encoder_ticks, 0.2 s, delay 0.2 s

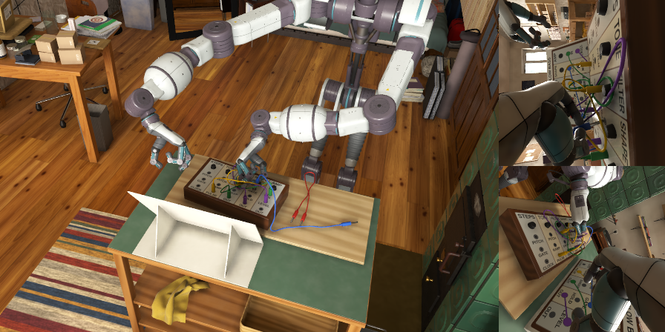R joints 88 40 -84 32 134 -77 -134, 880 -453 1006, 48 14 -87, -27 96 0, 35, tips 23 20 140, 23 96 142, 9 54 93. L joints 76 0 -100 79 -3 -90 40, 738 -172 926, 55 66 -51, -81 58 -12, 0, tips 23 -43 134, 27 -69 137, 9 -56 78. Torso joints 554. Base. Camera 1870 211 2044, -71 -26 -66, -38 92 4
3045,2504,1088,2412,3577,1176,519,35,23,20,140,23,96,142,9,54,93,2908,2051,913,2949,2014,1024,2502,0,23,-43,134,27,-69,137,9,-56,78,554,0,0,2048

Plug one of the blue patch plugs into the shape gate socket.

3045,2504,1088,2412,3577,1177,519,35,23,20,140,23,97,141,9,54,93,2909,2050,916,2952,2020,1020,2493,0,25,-55,128,29,-58,130,9,-55,78,554,0,0,2048
